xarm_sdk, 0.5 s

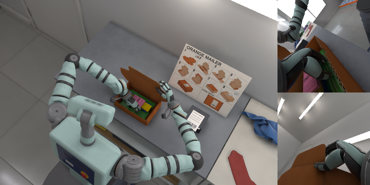R 548 -88 1062, 17 98 0, 21 -3 98, 31, tips 15 17 105, 17 61 105, 4 61 105. L 438 2 848, 5 -1 -100, -4 100 -1, 34, tips 13 -15 104, 18 -61 106, 3 -61 105. Base. Camera -121 -403 2300, 40 27 -87, 57 -82 1
right.set_servo_cartesian([548.4, -88.1, 1061.6, 90.2, -12.4, 169.9])
right.set_gripper_position(328)
right.move_thumb(15.4, 17.1, 105.0)
right.move_index(17.1, 60.8, 105.3)
right.move_middle(3.6, 60.8, 104.9)
left.set_servo_cartesian([437.9, 2.1, 848.2, -179.3, 2.9, -177.9])
left.set_gripper_position(356)
left.move_thumb(13.0, -14.5, 104.4)
left.move_index(17.9, -61.0, 105.6)
left.move_middle(3.2, -60.9, 105.1)
base.move(0.0, 0.0, 0.0)

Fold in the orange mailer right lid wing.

right.set_servo_cartesian([542.5, -89.6, 1062.9, 90.1, 7.9, 167.8])
right.set_gripper_position(315)
right.move_thumb(11.4, 18.1, 104.0)
right.move_index(17.5, 60.1, 105.4)
right.move_middle(3.6, 60.4, 105.4)
left.set_servo_cartesian([438.6, 4.3, 835.0, -179.9, 2.9, -177.9])
left.set_gripper_position(25)
left.move_thumb(14.8, -36.7, 99.2)
left.move_index(16.8, -47.2, 102.2)
left.move_middle(3.2, -54.5, 103.1)
